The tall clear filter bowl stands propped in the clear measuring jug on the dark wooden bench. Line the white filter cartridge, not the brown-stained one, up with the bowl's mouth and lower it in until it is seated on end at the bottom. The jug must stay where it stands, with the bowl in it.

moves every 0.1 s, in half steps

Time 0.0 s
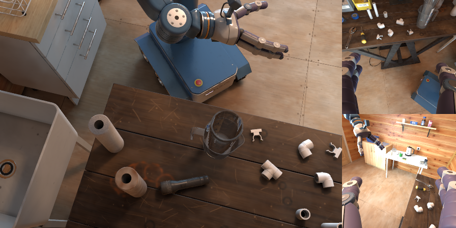C571 R552673362597523509514482403126t500425646i512574647m488574647e450641428 L632694409471572438411503545126t500575645i512426647m488426647e608633520

R497500505t500501500i500499500m500499500 L497500505
R495502493502506500500t500512500i500488500m500488500
R496510478504512501500
R497520462508518500500t500510499i500490499m500490499
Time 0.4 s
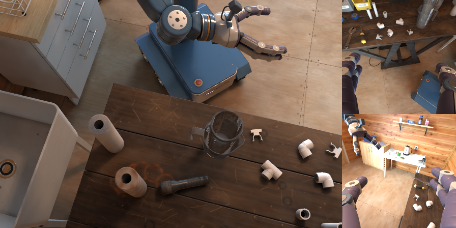C571 R553674359597523505509483402109t500436646i512562647m488562647e451641427 L632694409470572438411503545126t500575645i512426647m488426647e608633520

R496530448513526502500t500507499i500490499m500490499
R492536438513532502500t500506500i500496500m500496500
R490538437513534504500t500506500i500496500m500496500
R484538436513534504500t500506502i500491501m500491501
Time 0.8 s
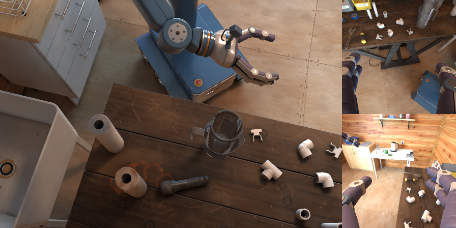C571 R553682345596525486488493401095t500444646i512556647m488556647e451643423 L632695409470572438411503545126t500575645i512426647m488426647e608633520

R480538437515536503500t500501500i500498500m500498500
R476536437513536504500i500498500m500498500
R472536438513536504500t500514500i500489500m500489500
R466534439513536504500t500500499i500502500m500502500
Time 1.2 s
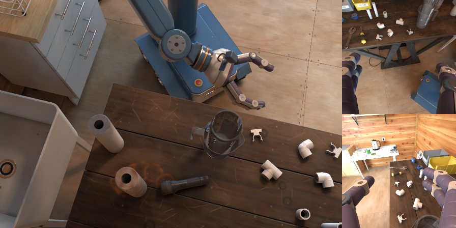C571 R549690332590529469467501406085t500447646i512550647m488550647e452645420 L632695409470572438411503545126t500575645i512426647m488426647e608633520

R463534444511536504500
R459532447511536504500
R458528451511536504500t500497500
R462522458509530502500
